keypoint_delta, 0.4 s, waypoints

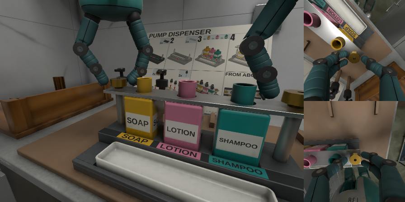R 155 30 142, 0 100 0, 91 0 -41, 31, tips 0 -25 146, 12 24 146, -12 24 146. L -58 30 240, 0 100 0, -96 0 -27, 31, tips 0 25 145, 12 -23 147, -12 -23 146. Base. Head 4 17. Camera 166, 0 30 95, 100 0 0

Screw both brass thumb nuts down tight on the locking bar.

R500500500508500496492500503t500504500i500497500m500496500 L499500498508499502492499497t500496500i500505500m500503500 B500500500
